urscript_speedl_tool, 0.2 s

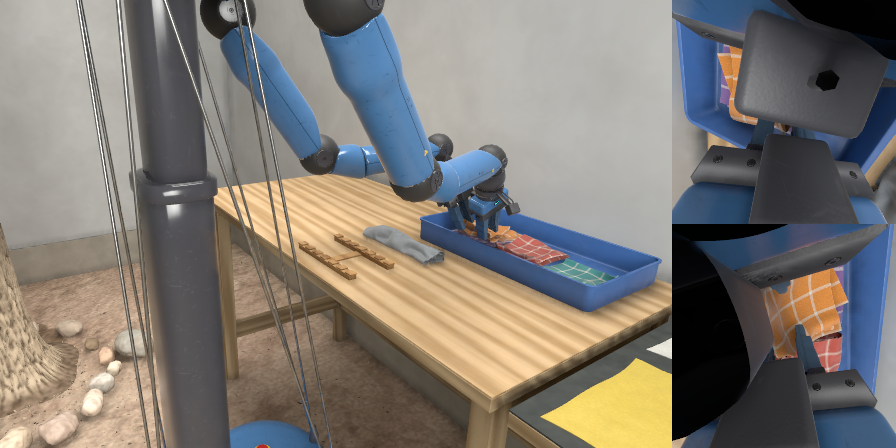R 407 432 1225, 19 91 37, 79 -36 50, 32. L 358 427 1278, 41 91 6, -75 37 -56, 26. Base. Camera 478, 0 32 95, 100 -1 0

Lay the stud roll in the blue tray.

speedl(in_tool([0.001, -0.027, -0.009, 0.07, 0.04, -0.02]), a=5) # right
rq_move(169) # right
speedl(in_tool([0.000, 0.028, -0.004, -0.13, 0.00, 0.01]), a=5) # left
rq_move(170) # left
set_base([0.000, 0.000, 0.00])
